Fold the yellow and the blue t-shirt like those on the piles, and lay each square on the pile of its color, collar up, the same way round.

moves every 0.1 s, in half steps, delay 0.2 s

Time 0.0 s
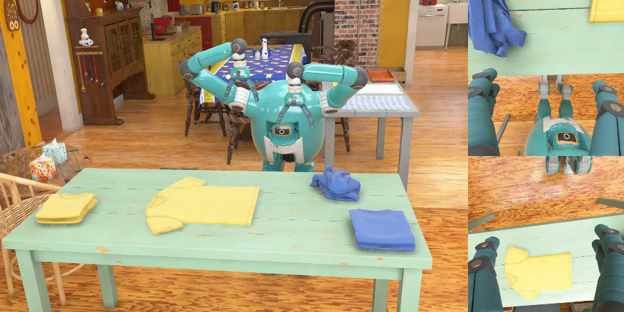C521 R503640805500600501597500477126t500425646i512574647m488574647e442610836 L559657750499600500403499523126t500575645i512426647m488426647e628615772

hold
B501499500
B503496501
B506491502
B510487502
B513483503
B516479504
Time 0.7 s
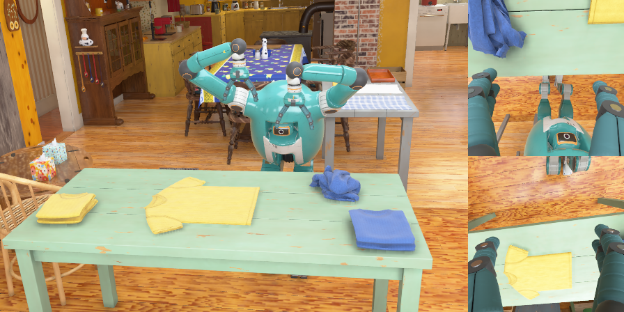C521 R501640804500600501597501477126t500425646i512574647m488574647e440610835 L557657749499600500403499523126t500575645i512426647m488426647e627615771

B518476504
B521473504
B523470505
B524468506
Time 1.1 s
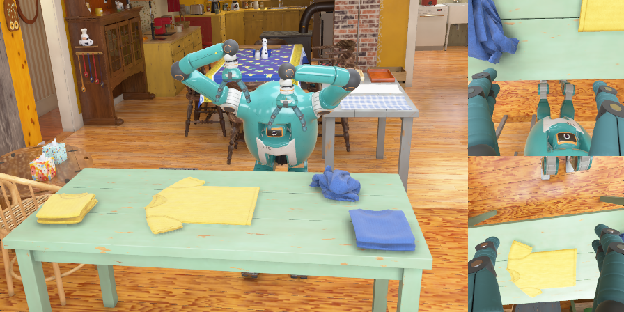C521 R492640799500600501598501478126t500425646i512574647m488574647e430610829 L548657744499600500402499522126t500575645i512426647m488426647e618615767

B526466506
B527465506
B528464507
B528464507
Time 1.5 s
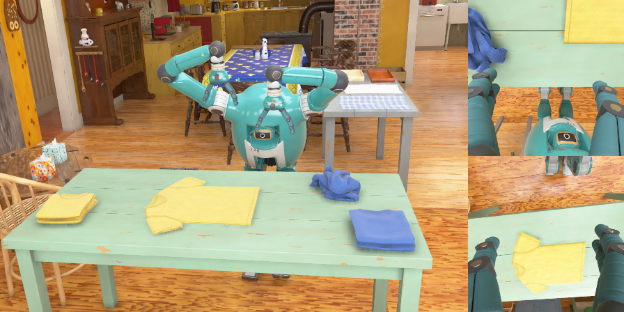C521 R477640791500600501598501480126t500425646i512574647m488574647e415610820 L534657737499600500402499520126t500575645i512426647m488426647e603615761

B528463507
B528464506
B527465506
B526466506
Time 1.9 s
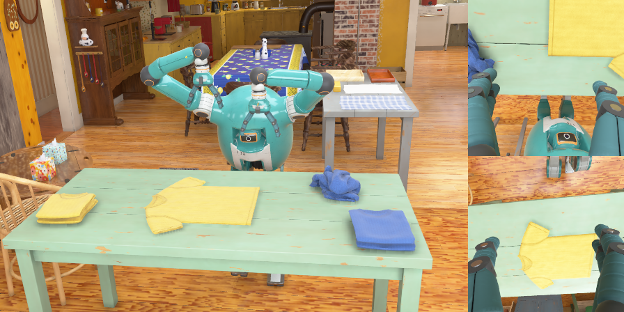C521 R460640780500600501598501482126t500425646i512574647m488574647e397610808 L518657728499600500402499518126t500575645i512426647m488426647e587615754

B524468506
B523470505
B521473505
B518476505
